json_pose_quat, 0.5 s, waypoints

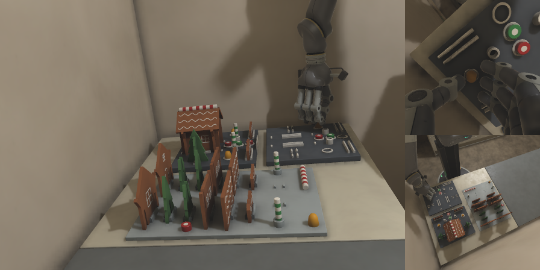R 381 -411 59, 1 0 -100, 72 69 0, 24, tips 0 -24 176, 30 22 178, 0 23 179, -30 22 178. Base. Camera 650 856 446, 9 -95 -30, -99 -5 -13
{"arm": {"position": [0.381, -0.411, 0.059], "rotation": [0.002, 0.394, 0.919, 0.002], "gripper": 0.024, "thumb": [0.000, -0.024, 0.176], "index": [0.030, 0.022, 0.178], "middle": [0.000, 0.023, 0.179], "ring": [-0.030, 0.022, 0.178]}, "base": [0.000, 0.000, 0.000]}

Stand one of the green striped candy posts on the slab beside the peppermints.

{"arm": {"position": [0.433, -0.269, 0.104], "rotation": [0.008, 0.393, 0.919, 0.020], "index": [0.030, 0.023, 0.178], "middle": [0.000, 0.023, 0.178], "ring": [-0.030, 0.023, 0.178]}, "base": [0.000, 0.000, 0.001]}
